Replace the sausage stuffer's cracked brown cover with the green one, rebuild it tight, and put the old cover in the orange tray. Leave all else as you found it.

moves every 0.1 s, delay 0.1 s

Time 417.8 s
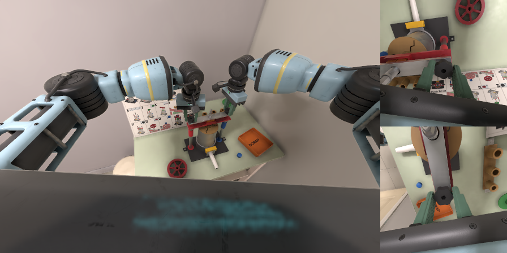C551 R547609362500600500454500589032e595541303 L501610348500600501400500494032e432550314

R500500500500443501500 L500500500499443500500
R500500500500444501500 L500500500499444499500
R500500500500443501500e501501500 L501500500499443499500
R500500500500443501500 L501500500499443499500
R500500500500443501500 L501500500499443499500
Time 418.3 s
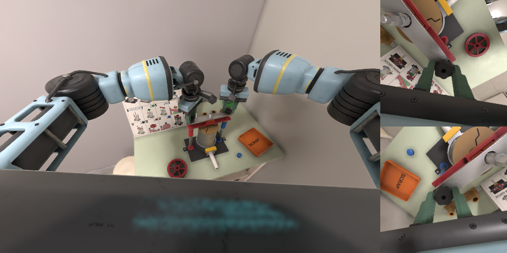C551 R547609362500600500400500506032e595543303 L501610348499600501454500411032e432550314

R500500500500443501500e501501500 L501500500499443499500
R500500500500443501500 L501500500499443499500
R500500500500444501500 L501500500499444499500
R500500500499443501500e500502499 L501501500499443499500
R500500500499443501500 L501501500499443499500
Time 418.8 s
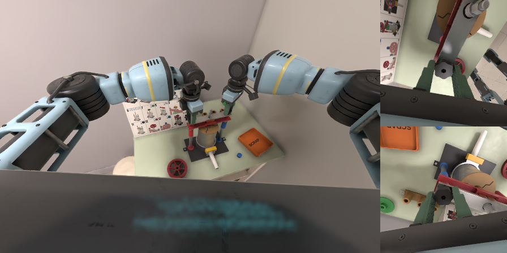C551 R547609362500600500445501417032e595544303 L501610347499600501554501416032e432551314

R500500499499443501500 L500501500499443499500
R501500499499444501500e501501500 L501501500499443499500
R501500500499444501500 L501501501500443499500
R500500500499443500500 L500501501500443499500
R500501500499443500500e499501500 L500501501500444499500
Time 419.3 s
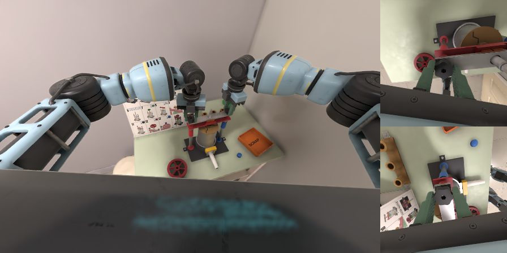C551 R547609362500600500553501415032e595545303 L501610348499600500599501515032e432553314

R501501500499443500500 L500501501500444499500
R500501500500444500500 L500501501500443499500
R501501500500444500500e500500500 L500501501500443499500
R500501500500443500500 L500501501500444499500
R500501500500443500500 L500501501500444499500
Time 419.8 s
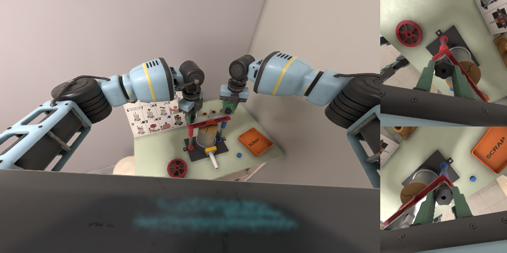C551 R547609362500600500600500504032e595545303 L501610348499600500537501593032e432554314

R500501500500456500513 L500501501500456500513
R500501500500479500500 L500501501500478500500
R500501500500494500500
hold
L500499499
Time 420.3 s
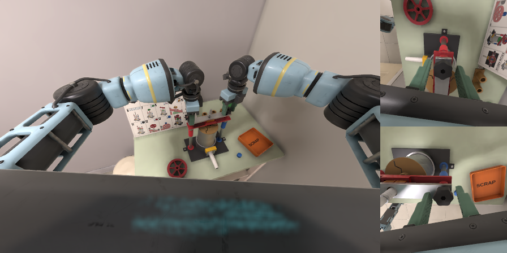C551 R547610362500600500585500552045e596546302 L501610348500600500487500599045e432555313

hold
hold
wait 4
R500501500
hold
hold
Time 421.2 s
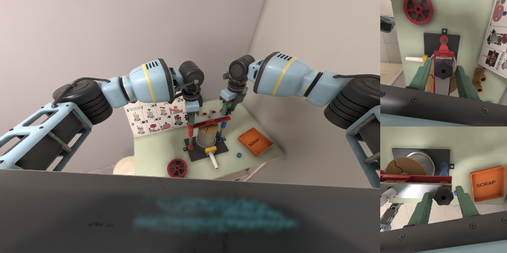C551 R547609362500600500585500552045e596546303 L501610348500600500487500599045e432555314

hold
R500500500500523500500e499496501 L500500500500523500500
R500500500499546500500 L500500500501546499500
R500500500500556500500 L500500500501556499500
R500501500500556499500e500498500 L500500500500556500500
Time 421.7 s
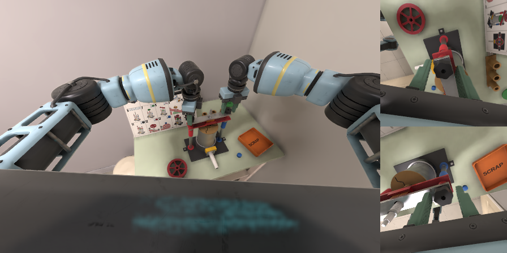C551 R547609362499600500599501511045e595545303 L501610348500600500530500595045e432555314

R500500500500556499500 L500500500500556500500
R500499500500556500500 L500500500501556500500
R500500500500557500500e500498500 L500500500501557500500
R500500500500556500500 L500500500500556500500
R500500500500556500500 L500500500500556500500
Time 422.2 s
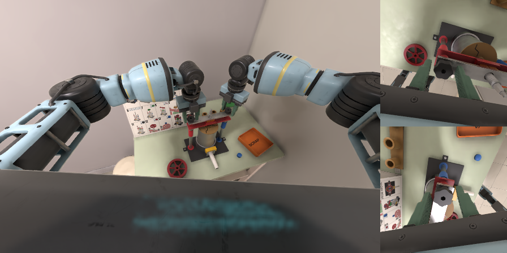C551 R547609362500600500551500414045e595545303 L501610347500600500599500512045e432553314

R500500500499556500500e499498500 L500500500501556499500
R500500500499557500500 L500500500501556499500
R500500500500557500500 L500500500500556500500
R500501500500557499500e500498500 L500501500500557500500
R500500500500557499500 L501500500501557500500
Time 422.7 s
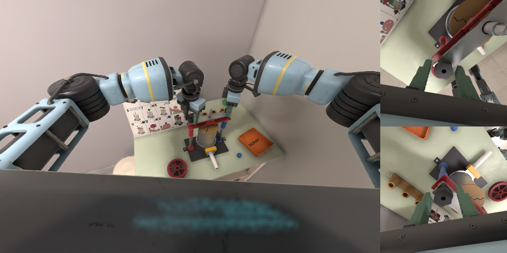C551 R547610362500600500452500412045e595544303 L501610347500600500561500421045e432552314

R500499500500556500500 L500500500501557500500
R500500500500556500500e500497499 L500500500500556500500
R501501500500556500500 L500500500500556500500
R500500500500557500500 L500500500500557500500
R500501499499557500500e500498500 L500501500500557500500
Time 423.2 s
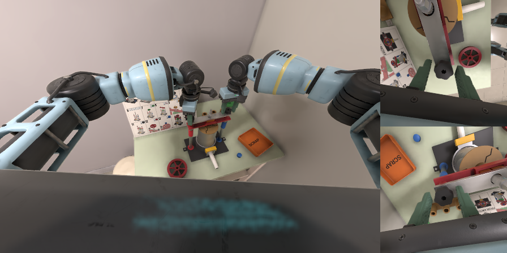C551 R547609362500600500400500497045e595543303 L501610348500600500463500407045e432551314

R500500500500557500500 L500500500500557499500
R500499501500556500500 L500499500500556499500
R500499500500556500500e499497500 L500499500501556500500
R500500500500556500500 L500500500501556500500
R500500500500557500500 L500500500501557500500
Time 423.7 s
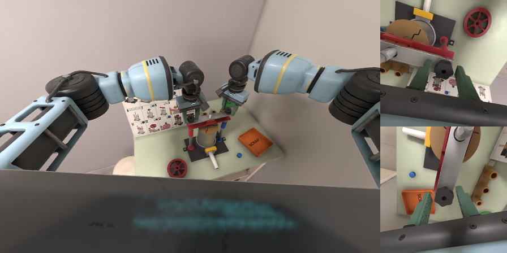C551 R547609362500600500447500585045e595542303 L501610348500600500401500485045e432550314

R500501499500557500500e499497501 L500501500500557500500
R500500500500556499500 L500500501500556500500
R499499500500557500500 L500499501500557500500
R500501500500553500500e499497500 L500500500500553500500
R500500500500533500500 L500501499500533500500
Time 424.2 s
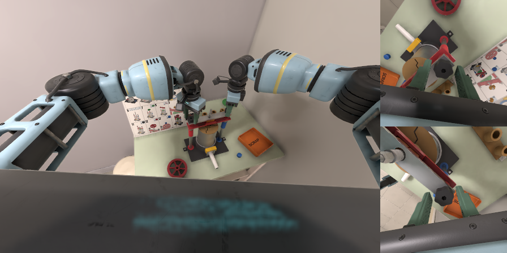C551 R547610362500600500545500589045e594541303 L501610348500600500436500577045e432550314

L500500500
L500500500500502500500
R500500500500500500460 L500500500500500500460
R500500500500500500460 L500500500500500500460
R500500500500500500465 L500500500500500500460
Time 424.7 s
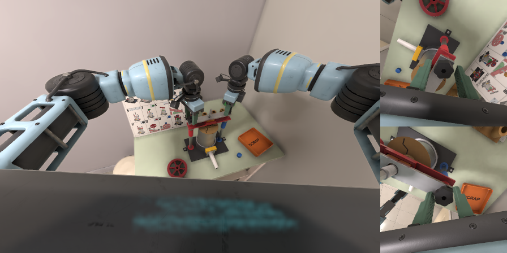C551 R547610362500600500554500584033e594540303 L501610348500600500445500584036e432550314

L500500500500500500468
R500500500500496500500 L500500500500496500500
R500500500500477500500 L500500500500477500500
R500500500500456500500 L500500500500456500500
R500500500500445500500e501502500 L500500500500445500500
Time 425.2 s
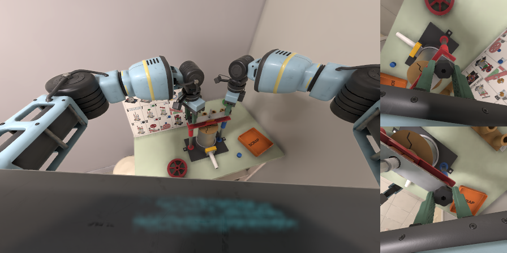C551 R547610362500600500534500594032e594541303 L501610348500600500427500569032e432550314

R500500500500444500500 L500500500500444500500
R500500500500443500500 L500500500499443500500
R500500499500444501500e501501500 L500500500499444500500
R500500499500444501500 L500500499499444500500
R500500499500444500500 L500500499499443500500
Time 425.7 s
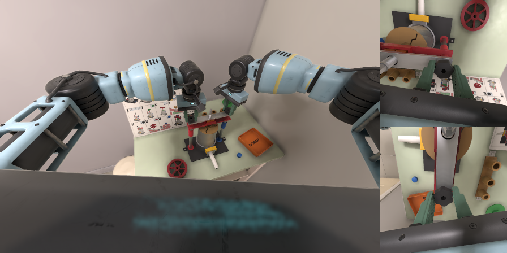C551 R547609362500600500428500570032e595542303 L501610348500600501407500463032e432551314

R500500499500444501500e500502500 L500500499499443500500
R500500499500444501500 L501500500499444500500
R500500499500443501500 L501501500499444500500
R500500499499443501500e501502501 L501501500499444499500
R500501499499443501500 L501501500499443499500e499500501
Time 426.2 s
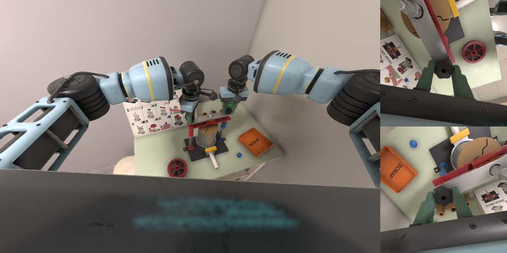C551 R547609362500600500404500473032e595543303 L501610348499600501485501401032e432552314

R500501499499443501500 L501501500499443499500
R500501499499444501500 L501501500499444499500
R500501499499444501500e500501500 L501501500499444499500
R500501499499443501500 L501501500499443499500
R500501499499444501500 L501501501499443499500
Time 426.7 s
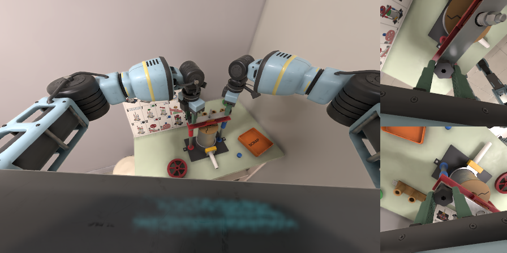C551 R547609362500600501475501403032e595544303 L501610347499600501578501438032e432552314

R500501499499444500500 L501501501499443499500
R500501499499444500500e500500500 L501501501499444499500
R501501500499443500500 L500501501499443499500
R500501500499443500500 L500501501500443499500
R501501500499443500500e500501500 L500501501500443499500
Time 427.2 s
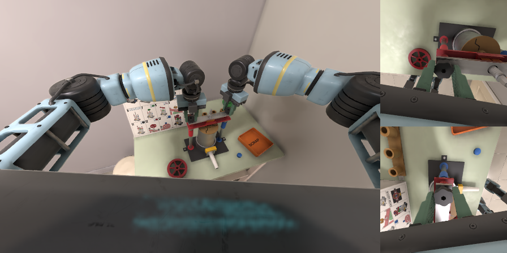C551 R547609362500600501564501423032e595545303 L501609347499600500596501527032e432553314

R501501500499444500500 L500501501500443499500
R500501500499444500500 L500501501500444499500
R500501500499443500500e499501500 L500501501500443499500
R500501500500444500500 L500501501500444499500
R500501500500447500513 L500501501500447499513
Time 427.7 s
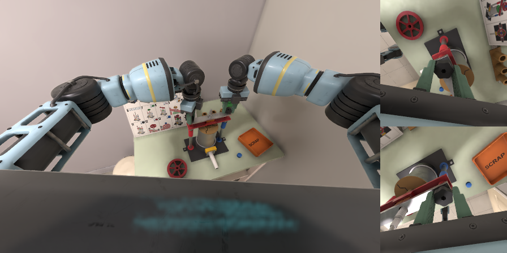C551 R547609362500600500599500516032e595545303 L501609347499600500525500597032e432554314

R500501500500466500500 L500501501500466499500
hold
R500499500500498500500 L500500500500498500500
hold
hold
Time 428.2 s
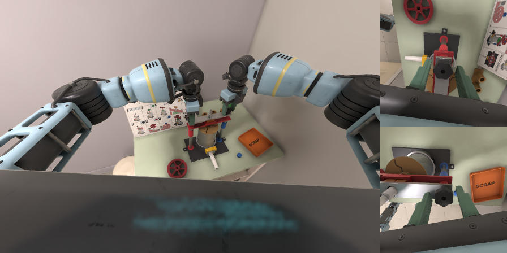C551 R547609362500600500584500554045e596546303 L502610347500600500485500599045e432555313

hold
R500501500500524500500e499496500 L500500500500523499500
R500501500500547500500 L500500500501546499500
R500500500500556500500 L500500500501556500500
R500501500499556500500e499499501 L500501500500556500500
R500500500499556500500 L500500500500556500500
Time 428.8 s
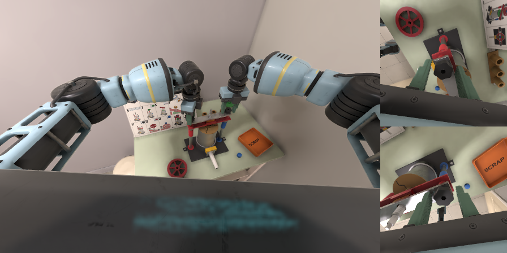C551 R547610362500600500600500492045e595545303 L502610348500600500547500588045e432554314

R500500500500556499500 L499500500501557500500
R500500500500556499500e499498500 L500500500501557500500
R500500500500557500500 L500500500500557500500
R500500500500556500500 L500500500500556500500
R500501500500557500500e500498500 L500500500500557499500
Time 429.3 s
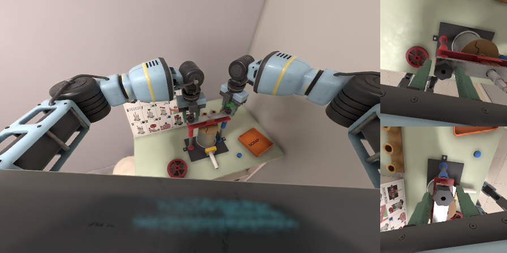C551 R547609362500600500553500415045e595545303 L501610348500600500599500514045e432553314

R500500500500556500500 L500500500500556499500
R500499500500557500500 L500500500501557500500
R500500500499557500500e499498501 L500501500501556500500
R500500500499557500500 L501500500501556500500
R500500500500556499500 L500500500500557500500
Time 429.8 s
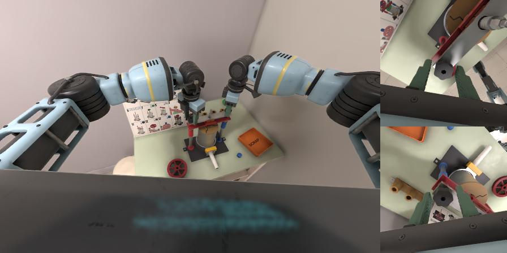C551 R547609362500600500444500417045e595544303 L501610347500600500553500415045e432552314

R500500500500556499500e499498500 L500499500500557500500
R500501500500556500500 L500500500500556499500
R500500500500557500500e500497500 L500500500500557499500
R500501500500557500500 L499501500500557500500
R500500500500557500500 L500500500501556500500
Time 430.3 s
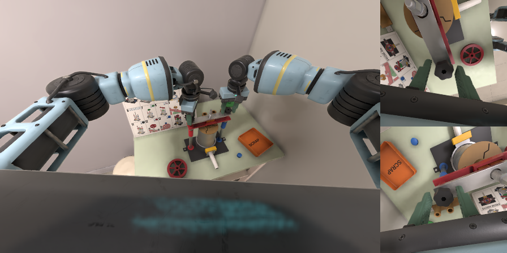C551 R547609362500600500400500496045e595543303 L501610347500600500463500407045e432551314

R500500500500556500500e499497499 L500500500501556500500
R500500500500557500500 L500500500500557500500
R500499500500556500500 L501500500500556500500
R500501499499557500500e500497501 L500501500500557500500
R500500500500557500500 L500500500501557500500
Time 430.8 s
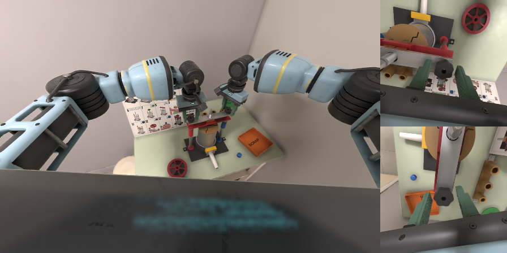C551 R547610362500600500446500584045e595542303 L502610348500600500401500485045e432551314

R500499500500556500500 L500499500501556499500
R500499500500556500500e499497500 L500499500500556500500
R500500500500553499500 L500500500500553500500
R500501501500533499500 L500501500500534500500
R500501500500513500500
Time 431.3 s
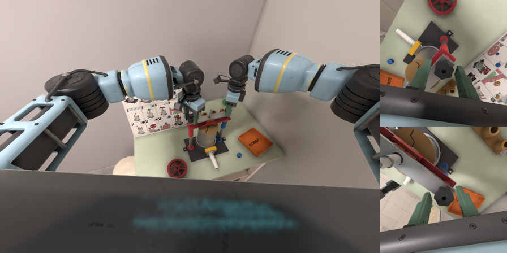C551 R547609362500600500550500587045e594541303 L501610348500600500441500581045e432550314

L500500500
R500499500500500500460 L500499500500500500460
R501500500500499500460 L500500500500500500460
R500501500500499500460 L500500500500500500460
R500501500500500500467
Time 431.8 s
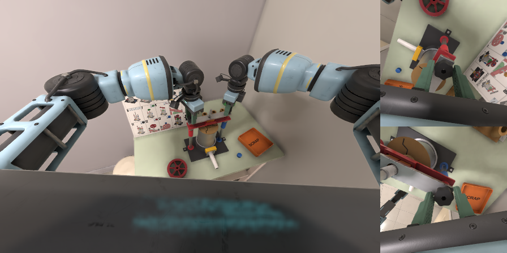C551 R547609362500600500554500584033e594541303 L501610347500600500445500584032e432550314

R500501500500496500500 L500501500500496500500
R500501500500477500500 L500501500500477500500
R500501500500456500500e500500500 L500501500500456500500
R500501500500445500500 L500501500500445500500
R500501500500443501500 L500501500499443500500
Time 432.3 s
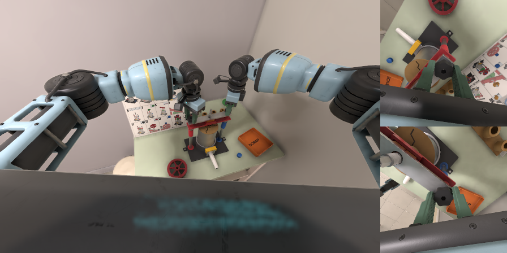C551 R547609362500600500514500599032e594541303 L501610347500600500415500553032e432550314

R500501500500444501500e501502500 L500501500499443500500
R500501499500443501500 L500501500499442500500
R499501499500443500500 L500501500499443500500
R499501499500444501500 L500501500499443500500
R500501499500443501500e501501500 L500501500499442500500
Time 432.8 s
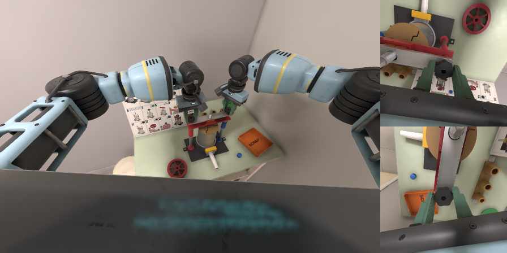C551 R547609362500600500422500562032e595543303 L501610348500600501411500454032e432551314

R500501499500443501500 L500501500499442500500
R500501499500443501500 L500501500499443500500
R500501499499443501500e501502500 L501501500499443500500e500499500
R500501499499443501500 L501501500499443499500
R500501499499444501500 L500501500499443499500
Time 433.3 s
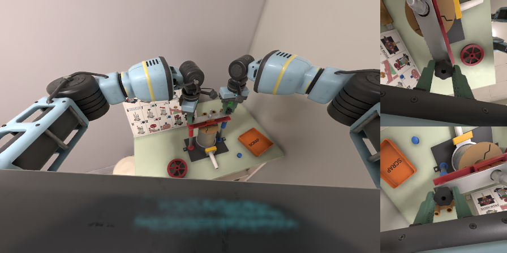C551 R547609362500600500404500473032e595543303 L501609348499600501486501401032e432551314

R500501499499444501500e501502500 L500501500499443499500
R500501499499443501500 L501501500499443499500
R500501499499443501500 L501501500499443499500
R500501499499443501500e500502499 L501501500499443499500
R500501499499443500500 L501501500499443499500
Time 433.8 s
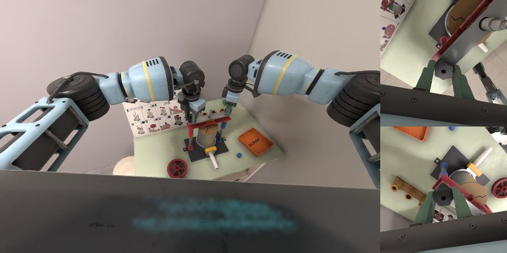C551 R547609362500600501485501401032e595544303 L501609347499600501584502446032e432552314

R500501499499443500500 L501501500499443498500
R501501499499444500500e500501500 L500501500499443498500
R501501500499443500500 L500501501499443499500
R500501500499443500500 L501501501500443499500
R500501500499443500500e500501501 L500501501500443499500
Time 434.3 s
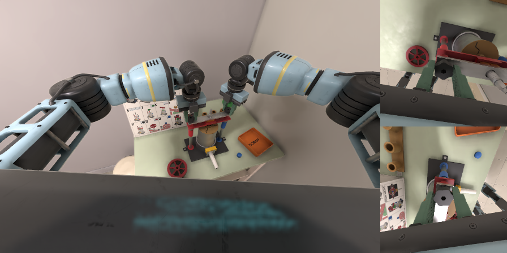C551 R547609362500600501578501438032e595545303 L501609348499600500589501546032e432553314

R500501500499443500500 L500501501500443499500
R500501500499443500500 L500502501500444499500
R500502500500444500500e499500499 L500502501500444499500
R500501500500447500500 L500501501500447500500
R500498500500467500500 L500498500500467500500
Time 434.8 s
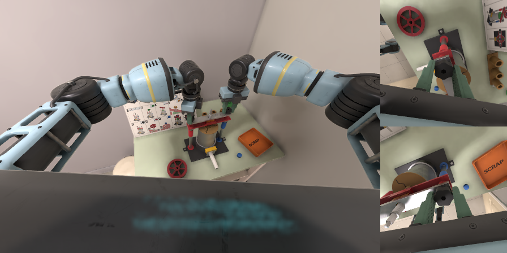C551 R547609362500600500596500527032e595545303 L501609347500600500515500599032e432554314

R500495500 L500495500500487500500
R500495500500498500500
hold
hold
R500495500500500500513 L500495500500500500513
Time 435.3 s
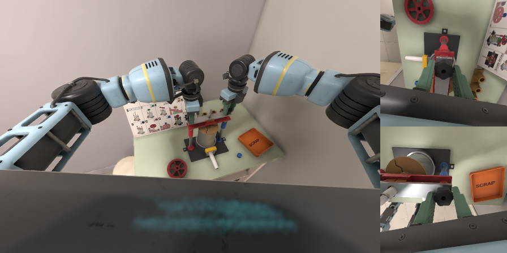C551 R547609361500600500585500553032e596545302 L501609347500600500485500599032e432555313

hold
hold
hold
R500505499499512500500 L500504500500513500500
R500501500500535500500 L500500501501535499500
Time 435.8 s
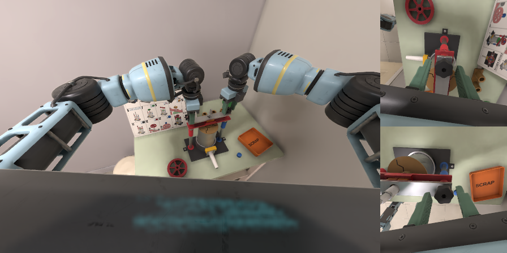C551 R547608362500600500585500552045e595545303 L502608348500600500487500599045e432554314

R500500499500551499500e500498501 L500500500501551499500
R500501499499556499500 L500500499500556500500
R500501500500556500500e499497501 L500501500500557500500
R501500501500557500500 L500500501501557500500
R500500500500556500500 L500500500501556500500
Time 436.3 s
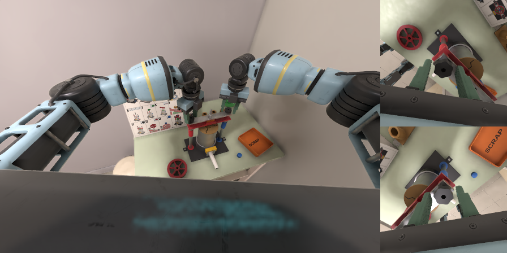C551 R547608362500600500588500452045e595544303 L501608348500600500579500561045e432553314

R499501500500556500500e499499500 L500501499500556500500
R500500500500556500500 L500500500500556500500
R500500500500556500500 L500500501501557499500
R500501500499557500500e499498501 L500501500501557499500
R500500500499557500500 L500501500500556500500
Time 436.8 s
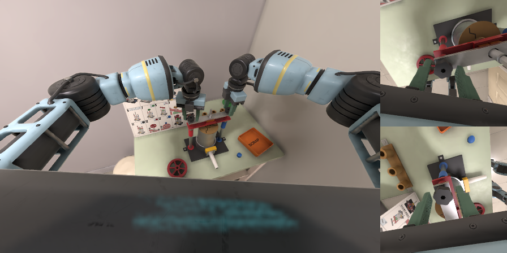C551 R547609362500600500514500401045e595544303 L501609348500600500596500472045e432552314

R500499500500557499500 L500500500500557500500
R501501499500557499500e500498500 L500500500501557500500
R500501500500556500500 L500500500501556500500
R500500500500557500500 L500500500500557500500
R500501500500556500500e499498500 L500501500500556499500
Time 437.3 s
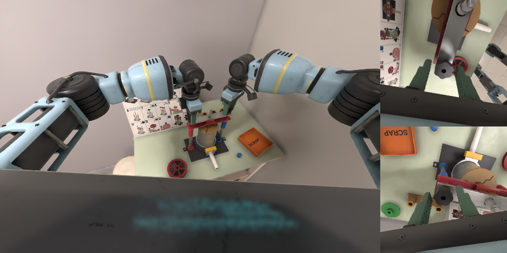C551 R547608362500600500421500439045e595543303 L501609348500600500524500403045e432551314

R500501500500556500500 L500501500500556499500
R500500500500556500500 L500500500501557500500
R500501500499556500500e499497501 L500501500501557500500
R500501500500557500500 L500500500500557500500
R500500500500557500500 L500500500500556500500
